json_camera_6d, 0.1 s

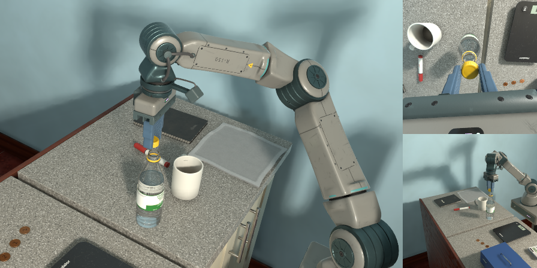R -108 10 993, -13 82 55, -35 48 -80, 31. Camera 824, 13 -82 -56
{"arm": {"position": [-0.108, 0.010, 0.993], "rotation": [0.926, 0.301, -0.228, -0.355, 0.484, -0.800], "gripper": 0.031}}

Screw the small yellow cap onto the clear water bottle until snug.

{"arm": {"position": [-0.108, 0.014, 0.994], "rotation": [0.934, 0.284, -0.218, -0.337, 0.489, -0.805], "gripper": 0.021}}
